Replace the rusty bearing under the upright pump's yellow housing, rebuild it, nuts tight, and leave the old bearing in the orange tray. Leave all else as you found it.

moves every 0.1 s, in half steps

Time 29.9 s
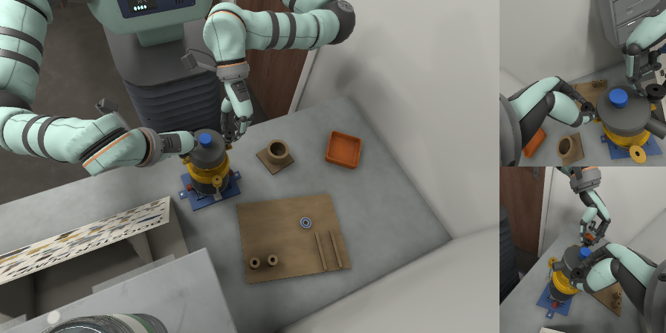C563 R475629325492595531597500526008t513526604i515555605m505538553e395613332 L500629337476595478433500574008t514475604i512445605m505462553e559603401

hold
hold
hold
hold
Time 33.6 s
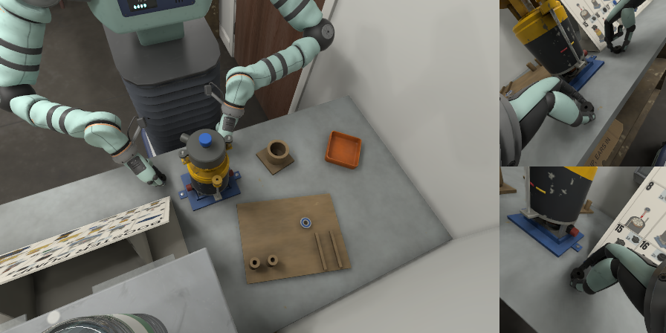C563 R452687334528594517551500414009t513524604i513555605m505537553e360653374 L490687363468595499496500600009t513475605i512445605m505462553e563636431

Rt500510498i502491498 Lt501489497i502511497
Rt500503499i501497499 Lt500496499i500504499
Rt500499500i500501500 Lt500501500i500499500
Rt500499500i499501500 Lt500501500i500499500
Rt500498500i500502500 Lt500502500i500498500
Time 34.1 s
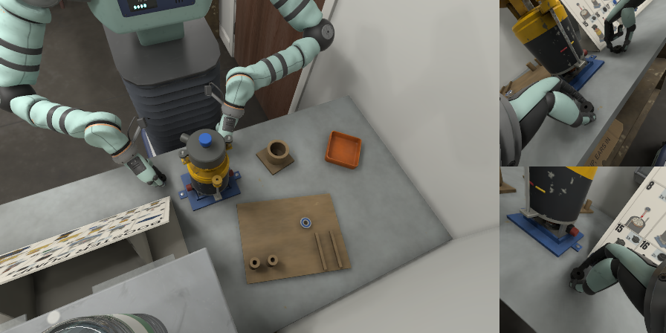C563 R452687333528595517551500414012t513522604i513556605m505537553e360653374 L490687363468595499496500600011t513477605i512443606m505462553e563636431

Rt500498500i500503500 Lt500502500i500498500
Rt500497500i500504500 Lt500507500i500495500m500500501
Rt500496500i500503500 Li500495500m500501505
Ri500501500 Lm500502506
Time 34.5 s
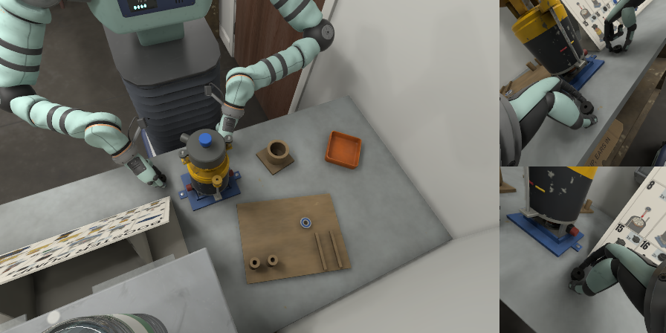C563 R452687333528595517551500414016t513520604i513560605m505537553e360653374 L490687363468595499496500600019t513482605i512438606m505463555e562636431

Lt499502500i501500500m500501506
Rm500500501 Lt499500500m500500505
Rm500499505 Lt500499500i500502500
R499492502i500501500m500499506 L500492503m500500503
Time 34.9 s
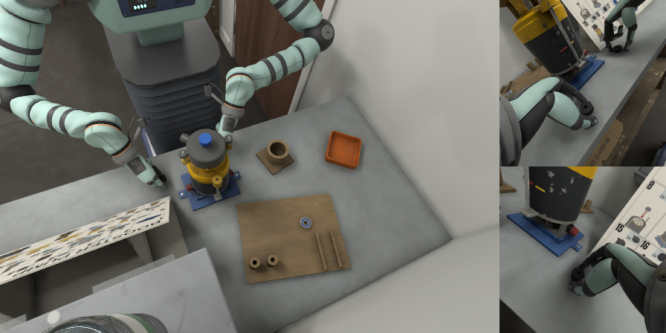C563 R452687333528595517551500414017t513518604i513560605m505537556e360653374 L490687363468595499496500600019t512483605i513439606m505464561e562636431

R499470502m500499506 L500470503500498500500
R500444503m500500505 L500442500499496502500
R500418503m500500502 L501416498500494500500
R502400501500502500500m500500502 L500400497500492500500
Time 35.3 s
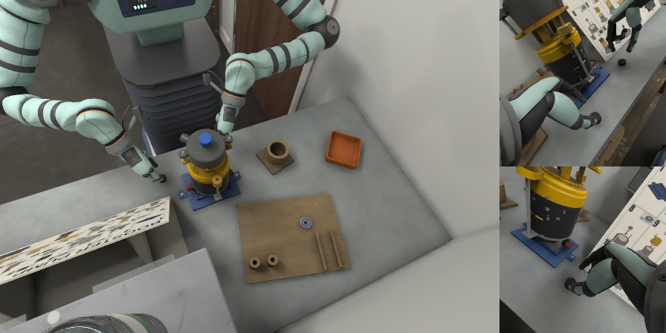C563 R452673333528595517551500414018t513518604i513561605m505536561e359651370 L490672362468595498492500600018t513482605i513439606m505464562e565632429

R503390500 L500392493500490500500e514448463
R506390499 L504392488500488500500e513438457
R508390499500500500500 L506394482500490500500
R512390497 L510394475500490500500
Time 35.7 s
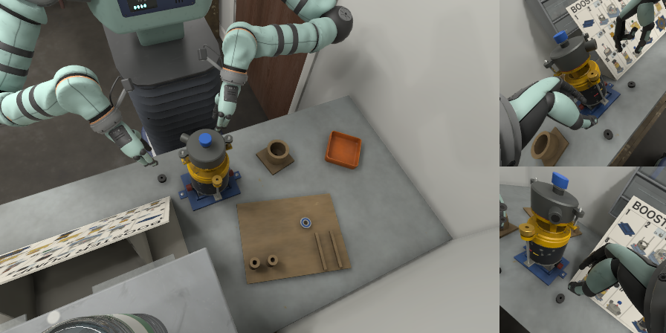C563 R454649333528595516550500413018t513518604i513561605m505536562e362641357 L491649359468595495484500599018t513482605i513439606m505464562e567619420

R519392495 L513396467500490500500
R525400494500502500500 L517402458500490500500
R532418492 L522412446500490500500
R541440489e553460457 L523422437500490500500
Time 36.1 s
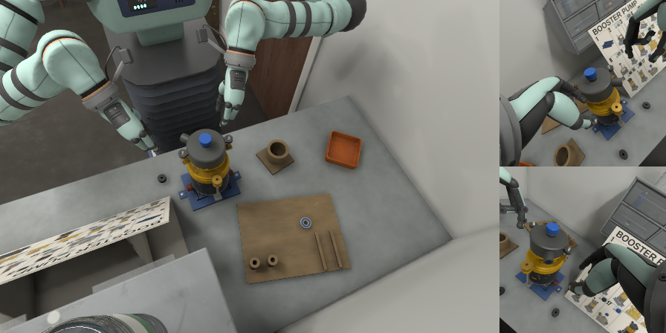C563 R460629331528595516549500413018t513518604i513561605m505536562e370626342 L496629347468595493476500597018t513482605i513439606m505464562e567603412

R555466484e566484470 L523446437500490500500
R566488480e570500481 L520474445498492499500
R563506480e562512492 L514510463498494499500
R549520485e547522501 L509540482497494500500
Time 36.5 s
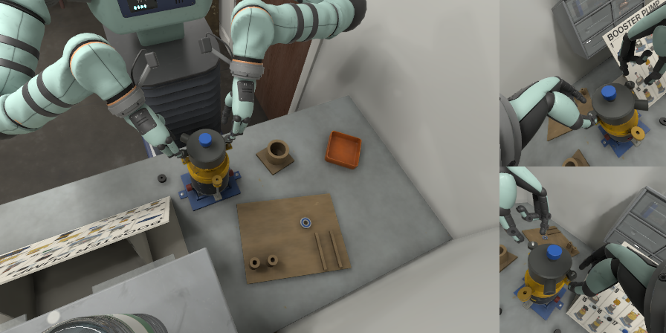C563 R474629326528595516549501413018t513518604i513561605m505536562e384624337 L500627337469595491471499596018t513482605i513439606m505464562e565600407

R526530495e524530511 L504548495
R509534502 L500538500
R499522504 L498520503
R498506503
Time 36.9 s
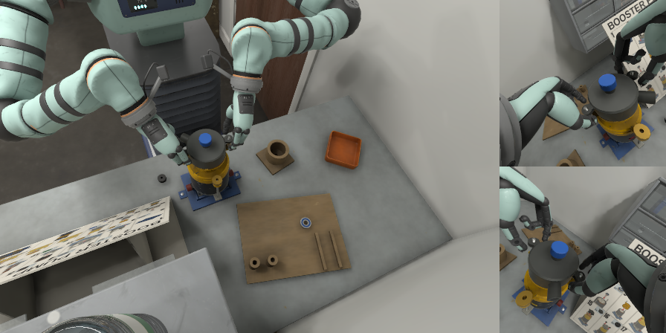C563 R476634326528595516549500413018t513518604i513561605m505536562e386629339 L500634336469595490470500595018t513482605i513439606m505464562e564606409

hold
hold
R497498500t500502500i500498500 L499498502500498500500t500497500i500504500
Rt500505500i500496500 L497500500t500494500i500506500
Li500506500
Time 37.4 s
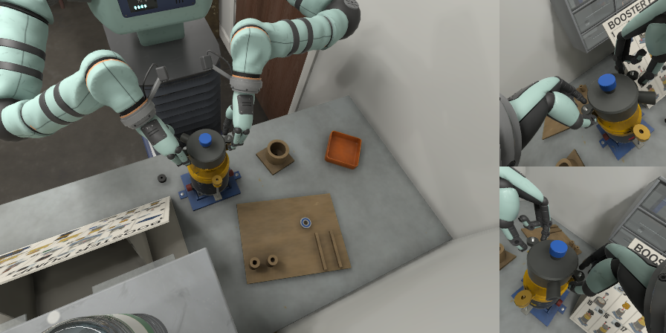C563 R476635325528595516549500413016t513520604i513560605m505536562e386629339 L500635336469595490469500595015t513480605i513442606m505464562e564606408

Ri500496500 Lt500495500i500506500
Rt500504500i500496500 Lt500495500i500506500
Ri500496500 L500496503t500495500i501506500
Rt500503500i500496500 Lt500500499i501507500
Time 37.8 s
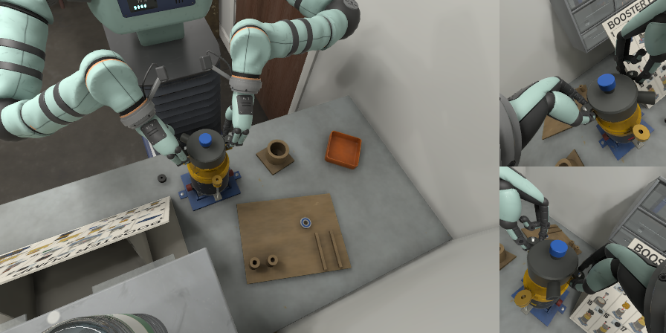C563 R476634325528595516549500413009t513524604i513555605m505536562e386629339 L500635336469595490469500595007t513475605i513448606m505464562e564606408

Rt499498500i500496500 Lt500497499i501503499
Ri500496500 Lt501488496i502512495m500500499
Ri500496500 Lt502477492i504520491m500500497
Rt500505499i500496499 Lt503471488i505525487
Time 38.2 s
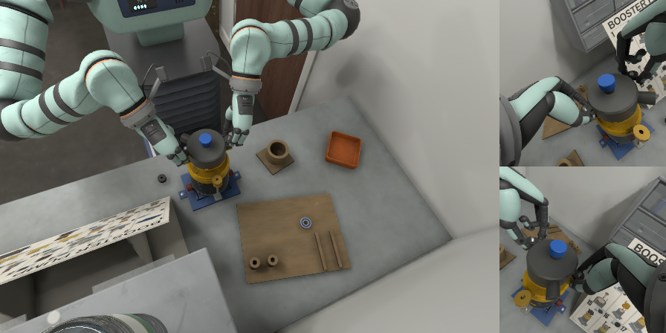C563 R476635325529595516549500413009t513522605i513552605m505536562e386629339 L500635336469595490469500595004t513474604i513451605m505464562e564606408

Rt501514496i502489496m500501498 Li505524488m500500497
Rm500500497 Lt502474489m500500497
hold
R499492502t501513497i501489496m500500497 L500492503m500500497
R499488502 L500488503
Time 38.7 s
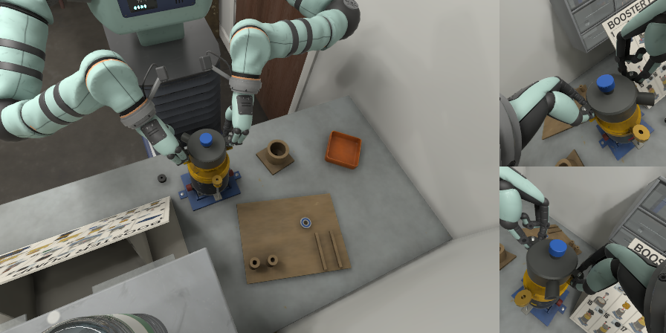C563 R476634325528595516549500413006t513524604i514550605m505536559e386629339 L500635336469595490469500595002t514472604i513451605m505464557e564606408

R499482502t502515496i502487495m500500497 L500482503
R498478503t502518494i503485494 L499478504m500500498
R498482503t502520493i503482492m500500497 L499482504
Rt502522492i503480491
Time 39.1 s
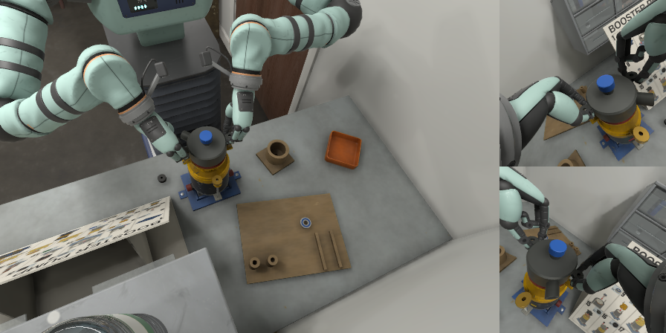C563 R476632325528595516549500413006t512525604i513550605m505536556e386627338 L500632336469595490469500595002t514472604i513451605m505463555e564604408

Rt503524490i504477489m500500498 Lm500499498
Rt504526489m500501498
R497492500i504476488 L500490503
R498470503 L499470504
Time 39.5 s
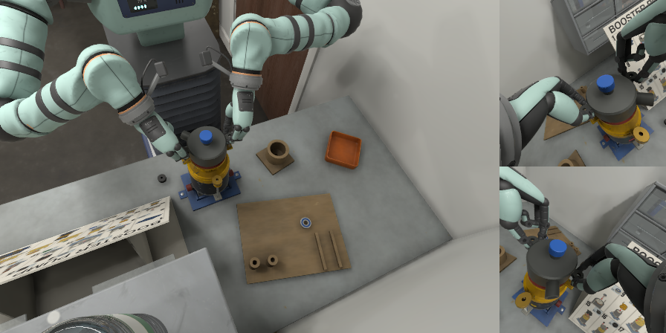C563 R476632325528594516549500413005t512526604i514550605m505537553e386627338 L500631336469595490469500595002t514472604i513451605m505462553e564604408

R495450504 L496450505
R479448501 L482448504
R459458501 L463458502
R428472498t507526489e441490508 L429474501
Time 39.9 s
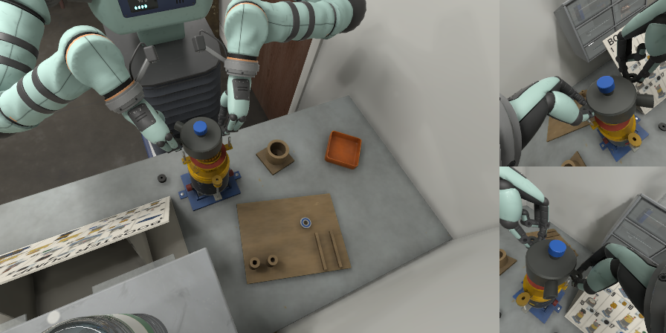C563 R472623325529595516549500413005t510526604i513550605m505538553e383620335 L496623336469595489469500595002t515471604i513451605m505462553e562597404

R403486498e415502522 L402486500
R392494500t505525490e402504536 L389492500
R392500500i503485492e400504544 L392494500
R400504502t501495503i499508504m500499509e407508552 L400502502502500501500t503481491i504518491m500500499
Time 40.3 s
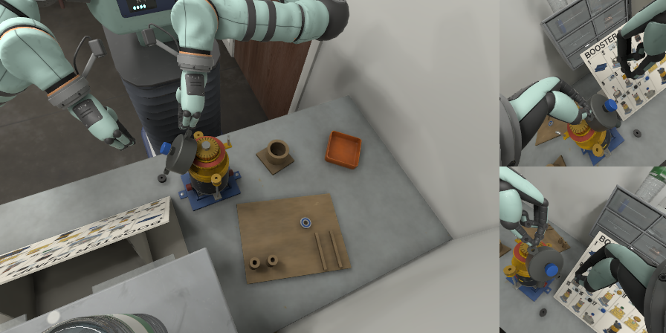C563 R449621324529594516549499413000t511535601i515541602m505538553e362620343 L473621335470595490469501595000t513465602i515459603m505462553e548593390

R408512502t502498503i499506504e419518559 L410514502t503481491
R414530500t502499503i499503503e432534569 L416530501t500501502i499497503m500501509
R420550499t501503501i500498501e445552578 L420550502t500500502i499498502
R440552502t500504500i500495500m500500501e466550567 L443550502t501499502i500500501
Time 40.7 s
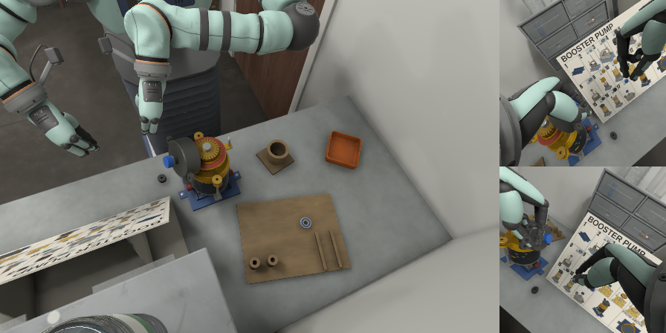C563 R430628324529594516549499413000t512533605i514546606m505537562e347627358 L454629335470595491469499595000t512467604i514456605m505464559e531596381

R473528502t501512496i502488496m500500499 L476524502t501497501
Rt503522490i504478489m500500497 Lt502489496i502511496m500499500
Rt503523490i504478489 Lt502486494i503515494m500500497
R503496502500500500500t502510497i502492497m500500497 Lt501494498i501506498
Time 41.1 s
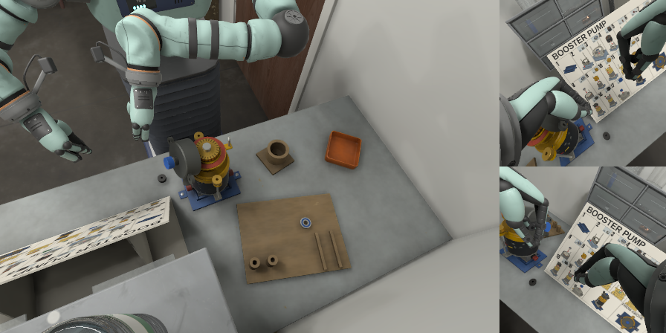C563 R427632324529594516549500413000t510536604i515541605m505537560e345631362 L451632334469595490469500595000t512465604i514458605m505463561e529598380

Rt503507498i501495498m500500497 Lt501497499i501504499
Rt503502499i500499499m500500498 L498488506t501498499i501503499m500500498
Rt502495500i500505501m500500501 L499456514t501504500i500495501m500500501
Rt501484500i499516501m500500504 L507430523t501514500i499484501m500500503
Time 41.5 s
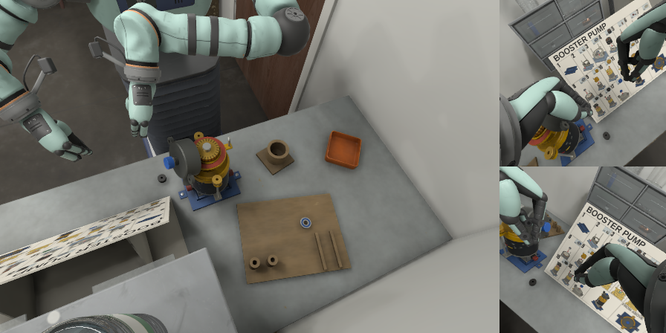C563 R426632324529594516549500413000t511535604i515544606m505537557e345631362 L450628335469595490469500595000t512467605i515458605m505463558e529595380

Rt501478500i499521501m500500505 L527422531t500518500i498479501m500500504
Ri498518500 L550426533i499481499
Rt500489500i498510499 L573446536i499489499
L590468537
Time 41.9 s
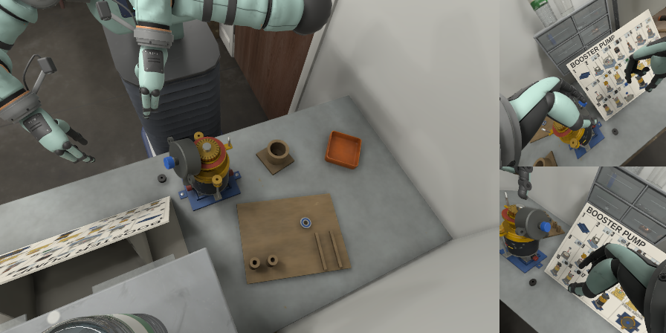C563 R427632324529594516549500413023t512515604i514564606m505537562e345631362 L460614342469595490469500595021t512484605i513437606m505463562e539585385

Rt500499500 L601484530e587512554
Rt501500500 L604496522e582526561
Rt501501500i500499500 L606508516e580534569
L605514511e574538575
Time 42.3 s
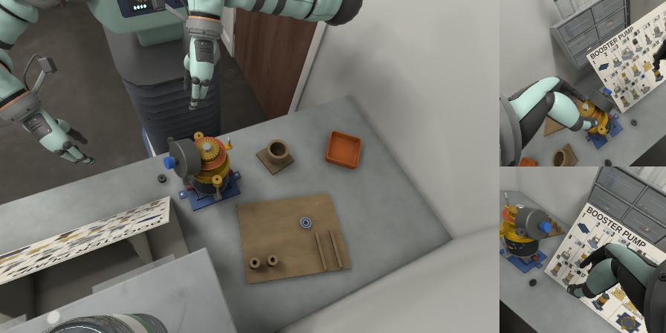C563 R427632324529594516549500413024t512514604i513565606m505537562e345631362 L483613347469594490469500595023t512485605i513436606m505463562e558589398

L600518504e561540572
Rt500501500 L583518501
L544510501
L512502501
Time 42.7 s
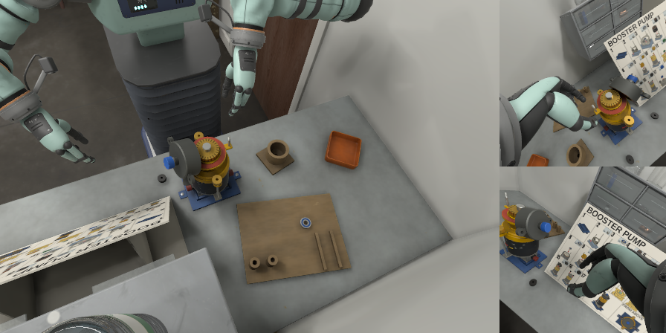C563 R427632324529594516549500413023t513515604i513564606m505537562e345631362 L500617347469594490469500595023t512485605i513436606m505463562e568595411

hold
hold
Ri500501500
Rt500492501i500510499m500502506
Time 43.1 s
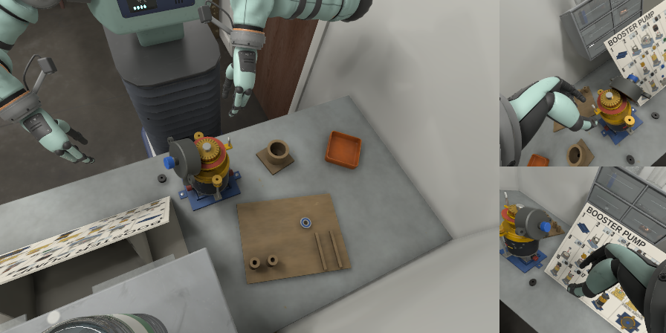C563 R427632324529594516549500413023t513515604i513564606m505537562e345631362 L499617347469595490469500595023t512485605i513436606m505463562e568595411

Rt500476499i501527495m498515524
Rt499463492i503536490m498546534
Rt500463485i504533488m498565524
Rt500474485i504524488m500562506
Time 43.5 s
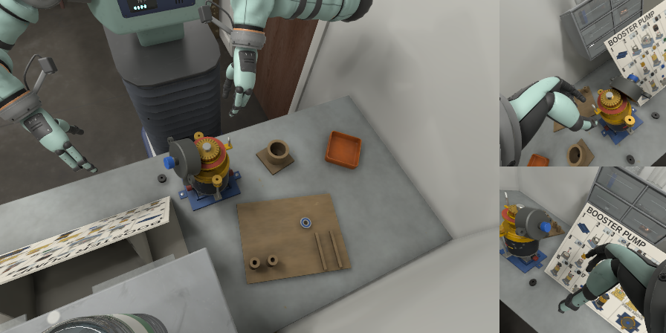C563 R427632324529594516549500413081t512482600i515597598m503573597e345631362 L499617347469595490469500595023t512485605i513436606m505463562e568595411

Ri503513492
Rt500495495
hold
R503498502498498496500t500503503i500493505m500495504
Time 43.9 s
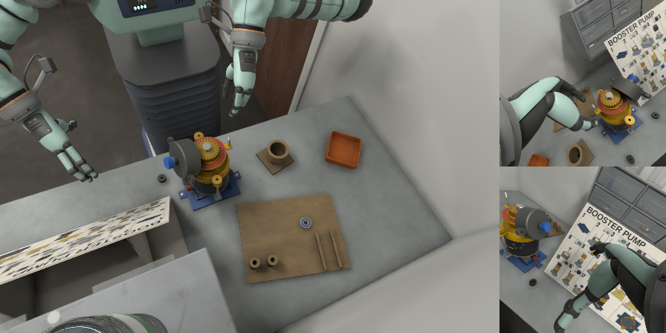C563 R427632324529594516549500413081t512469590i518610590m503610591e345631362 L499617347469595490469500595023t512485605i513436606m505463562e568595411

R519500502495492484500t500509507i500491506m500489508
R531502499491488473500t501509508i500496503m500495504
R538502496492486468500t500505503i500496502m500499500
R538502496493486467500t500497498i500498502m500498502
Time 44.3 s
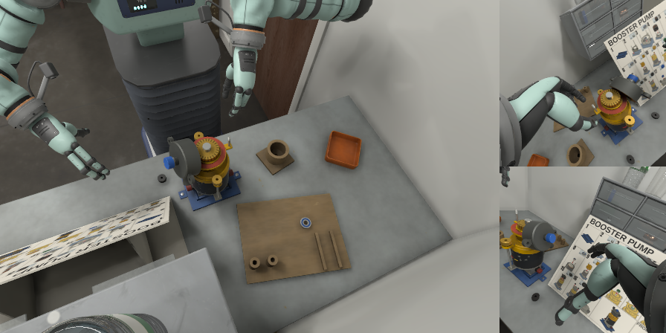C563 R433633323544589515555486418081t513477597i518604595m504604597e351643367 L499617347469595490469500595023t512485605i513436606m505463562e568595411

R538502496493484467500t500498498i500496503m500495503e557566534
R537504498492482468500t500501500i500496503
R538504496493482467500t500503502m500497502
R535502497496482469500
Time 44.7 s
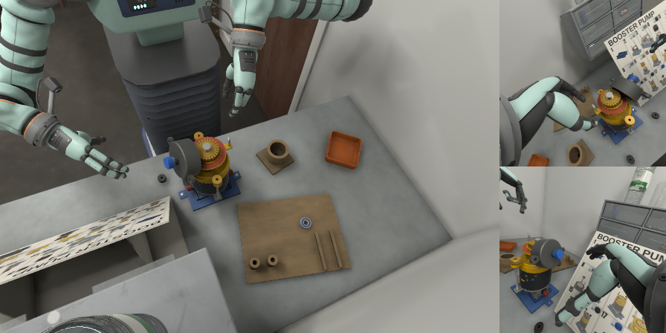C563 R442634322563576517559468426081t513477595i518599598m504599600e363655374 L499617347469595490469500595023t512485605i513436606m505463562e568595411

R527502498496486476500
R521502499496488482500t500502501
R520500500497490485500t500504502i500497501m500498500
R520498500499490484500t500499499i500501500m500499500
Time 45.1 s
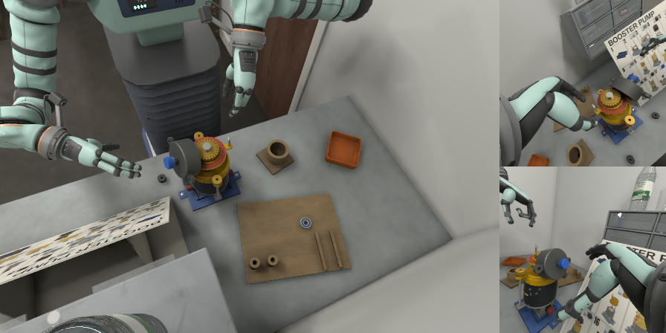C563 R448634321572566522561456434081t513480597i518598599m504599600e370659376 L499617347469595490469500595023t512485605i513436606m505463562e568595411

R518500499499488484500t500501501i500501500
R520500497497488485500t500507503i500496502m500497501
R520500497497488485500t501516506i500489504m500495502e536510500
R518502499499488484500t500499500i500500499m500501500
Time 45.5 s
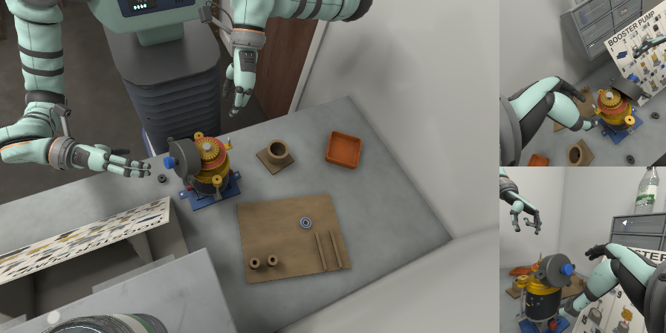C563 R453635321577557529561448440081t513486600i518594601m504596601e377661376 L500617347469595490469500595023t512485605i513436606m505463562e568595411

R518500499499488484500i500504498
R520500497498488486500
R520500497498488486500t500496498
R518500499498488486500
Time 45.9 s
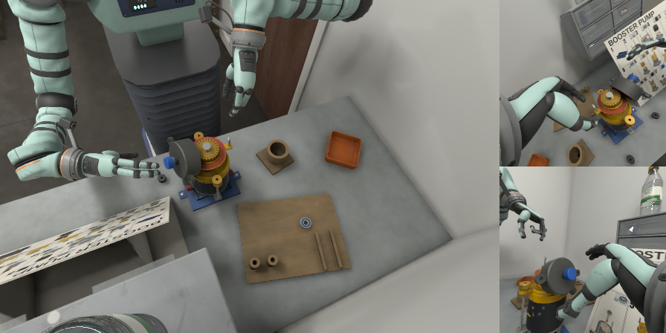C563 R457635320580548536560441446081t513481599i518598599m504598600e383662375 L500617347469595490469500595023t512485605i513436606m505463562e568595411

R518500499498488486500
R520500497499488484500
R520500497499486484500
R523504503498488486500
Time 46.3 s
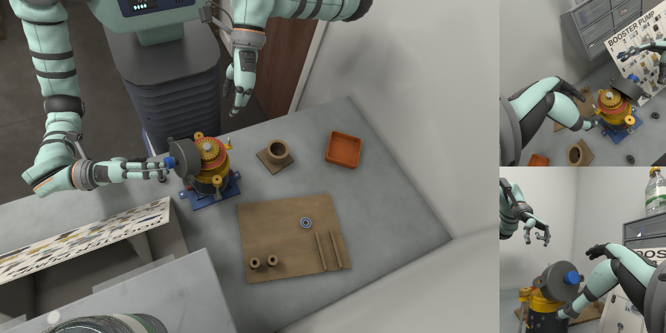C563 R462635319581539544558433453081t513481598i518598599m504598600e388662373 L500617347469595490469500595023t512485605i513436606m505463562e568595411

R536512515
R545516527e520508513
R542514527e505506509 L500496503
R536514522e500502503
